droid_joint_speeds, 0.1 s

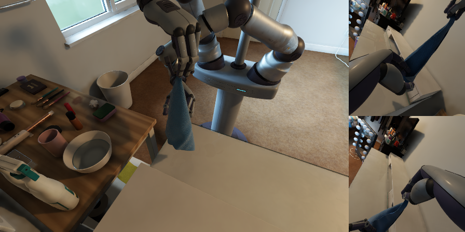R joints -24 47 31 20 74 -50, 610 19 1142, 10 25 -96, 33 91 27, 0, tips 15 45 136, 22 52 137, 6 54 139, -12 52 134. L joints -46 67 75 88 -86 26, 590 -55 931, 95 -1 -31, -1 -100 1, 30, tips 16 -28 136, 25 -75 138, 6 -75 138, -14 -76 134. Camera 924 191 1358, -56 -40 -73, -54 84 -5

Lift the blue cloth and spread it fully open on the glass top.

[0.00, 0.00, 0.01, 0.00, 0.00, 0.00, 1.00, 0.000, 0.000, 0.000, 0.000, 0.000, 0.000, 0.000, 0.000, 0.000, 0.000, 0.000, 0.000, 0.02, 0.17, -0.40, 0.00, 0.02, -0.23, 0.72, 0.000, 0.000, 0.000, 0.000, 0.000, 0.000, 0.000, 0.000, 0.000, 0.000, 0.000, 0.000]
